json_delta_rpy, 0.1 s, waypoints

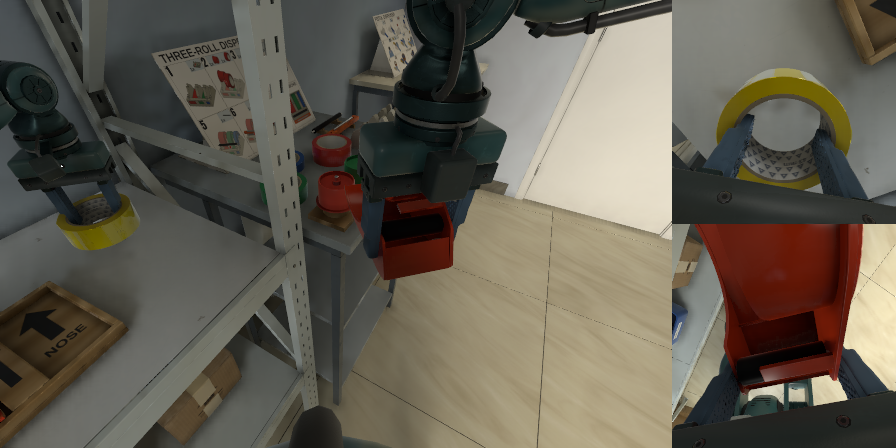R 349 -95 193, -1 0 -100, 18 -98 0, 75. L 550 387 85, 0 1 -100, -27 96 1, 56. Base. Head -3 40. Camera 115 -4 413, 76 -4 -64, -5 -100 0

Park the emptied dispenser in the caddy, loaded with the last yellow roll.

{"right": {"position": {"x": -0.2, "y": 0.2, "z": 0.8}, "rotation": {"roll": 0.0, "pitch": -0.2, "yaw": 0.0}, "grip": 0.54}, "left": {"position": {"x": -92.7, "y": -54.5, "z": 48.5}, "rotation": {"roll": -0.2, "pitch": 0.1, "yaw": 0.1}, "grip": 0.56}, "base": {"forward": 0.4, "left": -0.3, "turn_left": 0.0}, "head": {"pan": 0.1, "tilt": 0.0}}
